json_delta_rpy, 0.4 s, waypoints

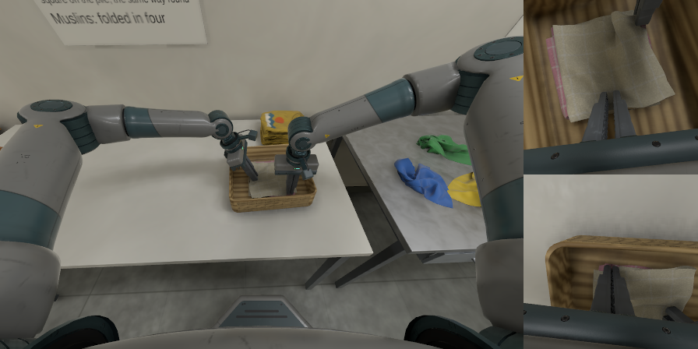R 528 -105 33, 3 0 -100, -1 100 0, 2. L 603 29 27, 0 -38 -93, -100 1 -1, 10. Base. Head 0 49. Camera 134 0 575, 66 0 -75, 0 -100 0

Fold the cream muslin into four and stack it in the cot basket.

{"right": {"position": {"x": 2.0, "y": 0.0, "z": -2.0}, "rotation": {"roll": 0.0, "pitch": 0.1, "yaw": -0.2}}, "left": {"position": {"x": 4.0, "y": 0.0, "z": 0.0}, "rotation": {"roll": 0.0, "pitch": -0.1, "yaw": 0.0}}, "base": {"forward": 0.0, "left": -0.3, "turn_left": 0.0}, "head": {"pan": 0.0, "tilt": -0.2}}
